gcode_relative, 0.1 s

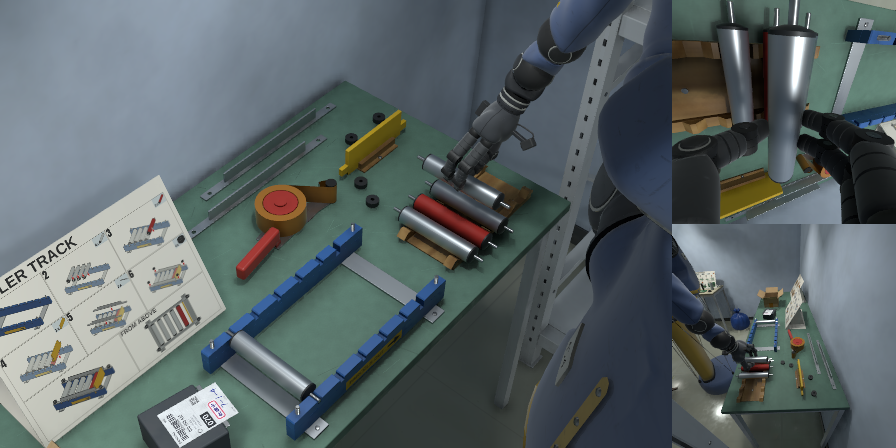R 309 -837 139, 39 23 -89, 45 80 40, 30, tips 0 -27 175, 15 27 177, -15 26 177. Base. Camera 281 602 1460, 14 -68 -72, -98 -20 1

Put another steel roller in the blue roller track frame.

G91 G1 X11.4 Y20.5 Z0.6 A0.0 B0.0 C0.0 S15.5
